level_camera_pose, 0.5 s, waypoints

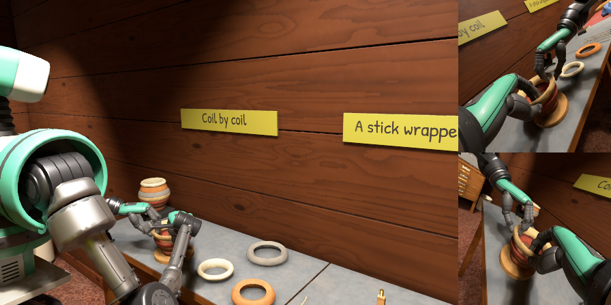R -203 487 1024, -20 87 45, -20 -49 85, 9, tips 16 35 123, 23 59 124, 7 59 125, -10 43 56, -22 41 51. L -281 486 1073, 48 88 -1, -87 48 -14, 9, tips 16 -34 124, 24 -59 125, 8 -58 125, -10 -42 56, -22 -41 51. Base. Camera 584, -1 20 98, 100 4 0
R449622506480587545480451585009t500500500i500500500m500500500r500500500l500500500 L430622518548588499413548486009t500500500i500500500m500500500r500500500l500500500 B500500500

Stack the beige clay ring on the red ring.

R450623506480587545481451585000t501524490i498488495m499486493r500499500 L430623518548588499413548487000t502472487i497515494m498514492
